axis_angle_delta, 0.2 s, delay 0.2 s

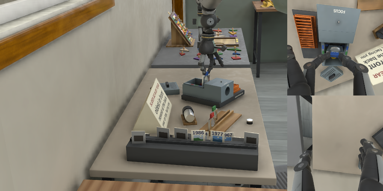R 396 -410 197, 0 0 -100, 0 100 0, 126, tips 0 -75 145, 23 74 147, 0 74 147, -23 74 147. L 470 -2 149, 6 4 -100, 72 69 7, 20, tips 0 18 145, 23 -104 128, 0 -20 147, -23 -103 128. Base. Camera 880 1815 702, -6 -94 -34, -100 8 -6

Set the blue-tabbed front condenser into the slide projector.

right position: 0.0 -0.1 0.0; rotation: 0.97 -0.26 0.00 0.1
left position: -0.2 -0.3 -0.9; rotation: -0.73 0.68 -0.04 0.9; gripper: 0.5; thumb: 0.0 -1.0 -0.4; index: 0.0 0.0 0.0; middle: 0.0 1.3 -0.4; ring: 0.0 0.0 0.0
base: 0.0 0.0 0.0
